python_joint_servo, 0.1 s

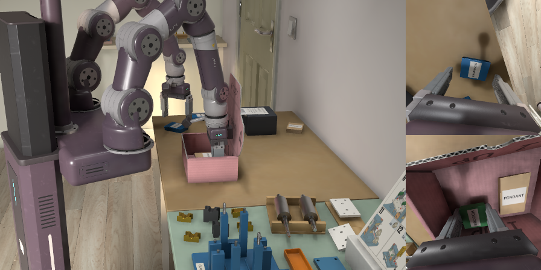R joints -9 16 31 117 -7 14 39, 360 -150 32, 5 -2 -100, 40 91 0, 53. L joints 9 25 21 105 -2 27 23, 431 252 57, 4 2 -100, -51 86 0, 92. Torso joints 606. Base. Camera -408 -1359 646, 48 81 -34, 86 -51 1
right.servo_j([-0.150, 0.274, 0.543, 2.043, -0.118, 0.238, 0.680])
right.gripper.move(0.053)
left.servo_j([0.160, 0.430, 0.362, 1.839, -0.031, 0.468, 0.405])
left.gripper.move(0.092)
torso.move(0.606)
base.move(0.000, 0.000, 0.000)

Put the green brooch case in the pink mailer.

right.servo_j([-0.150, 0.301, 0.569, 2.029, -0.144, 0.197, 0.706])
right.gripper.move(0.051)
left.servo_j([0.160, 0.430, 0.362, 1.838, -0.031, 0.469, 0.405])
